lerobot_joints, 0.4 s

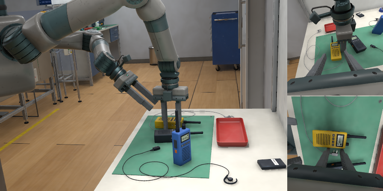R joints -56 139 11 106 -69 35 -2, 535 -438 835, -3 -2 -100, 60 -80 0, 40. L joints 82 -11 -101 99 -146 65 -103, 513 -339 918, 48 -55 -68, -75 -66 0, 72. Torso joints 700. Camera -199 -1467 1336, 49 83 -27, 84 -53 -8
{"right_j1.pos": -56.1, "right_j2.pos": 139.0, "right_j3.pos": 10.5, "right_j4.pos": 105.7, "right_j5.pos": -69.0, "right_j6.pos": 35.2, "right_j7.pos": -1.7, "right_grip.pos": 31, "left_j1.pos": 82.0, "left_j2.pos": -11.2, "left_j3.pos": -101.5, "left_j4.pos": 99.4, "left_j5.pos": -145.9, "left_j6.pos": 64.9, "left_j7.pos": -102.7, "left_grip.pos": 56, "t1.pos": 700.2}

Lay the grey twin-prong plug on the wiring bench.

{"right_j1.pos": -56.2, "right_j2.pos": 138.9, "right_j3.pos": 10.6, "right_j4.pos": 105.7, "right_j5.pos": -68.9, "right_j6.pos": 35.2, "right_j7.pos": -1.8, "right_grip.pos": 0, "left_j1.pos": 82.0, "left_j2.pos": -11.2, "left_j3.pos": -101.5, "left_j4.pos": 99.3, "left_j5.pos": -145.9, "left_j6.pos": 64.9, "left_j7.pos": -102.7, "left_grip.pos": 56, "t1.pos": 700.2}
